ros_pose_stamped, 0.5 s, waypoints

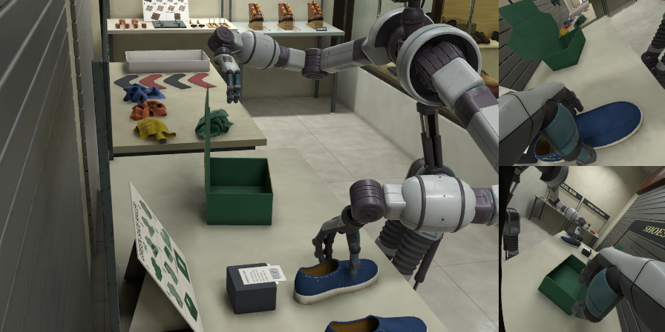R 621 -309 312, -3 22 -97, -14 96 22, 43, tips 21 26 153, 30 90 154, 5 89 155. L 346 515 80, -5 7 -100, -53 84 9, 83, tips 21 -5 153, 29 -109 155, 6 -109 154. Base. Camera 693 1938 945, -6 -92 -38, -100 5 3
right_pose: {position: {x: 0.6208, y: -0.3088, z: 0.3117}, orientation: {x: 0.072, y: -0.991, z: -0.112, w: 0.008}}
right_gripper: {position: 0.0435}
right_thumb: {thumb_x: 0.0211, thumb_y: 0.0258, thumb_z: 0.1534}
right_index: {index_x: 0.0300, index_y: 0.0900, index_z: 0.1543}
right_middle: {middle_x: 0.0054, middle_y: 0.0893, middle_z: 0.1547}
left_pose: {position: {x: 0.3465, y: 0.5154, z: 0.0800}, orientation: {x: 0.276, y: -0.960, z: -0.043, w: 0.014}}
left_gripper: {position: 0.0833}
left_thumb: {thumb_x: 0.0215, thumb_y: -0.0050, thumb_z: 0.1534}
left_index: {index_x: 0.0294, index_y: -0.1088, index_z: 0.1546}
left_middle: {middle_x: 0.0056, middle_y: -0.1087, middle_z: 0.1543}
base: {forward: 0.0000, left: 0.0000, turn_left: 0.000}

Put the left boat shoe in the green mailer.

right_pose: {position: {x: 0.6208, y: -0.3088, z: 0.3114}, orientation: {x: 0.072, y: -0.991, z: -0.112, w: 0.008}}
right_thumb: {thumb_x: 0.0213, thumb_y: 0.0258, thumb_z: 0.1534}
right_index: {index_x: 0.0299, index_y: 0.0904, index_z: 0.1550}
right_middle: {middle_x: 0.0054, middle_y: 0.0894, middle_z: 0.1547}
left_pose: {position: {x: 0.3461, y: 0.5157, z: 0.0528}, orientation: {x: 0.275, y: -0.960, z: -0.042, w: 0.012}}
left_gripper: {position: 0.0716}
left_thumb: {thumb_x: 0.0215, thumb_y: -0.0124, thumb_z: 0.1534}
left_index: {index_x: 0.0299, index_y: -0.1019, index_z: 0.1546}
left_middle: {middle_x: 0.0055, middle_y: -0.1068, middle_z: 0.1543}
base: {forward: -0.0006, left: 0.0002, turn_left: 0.000}
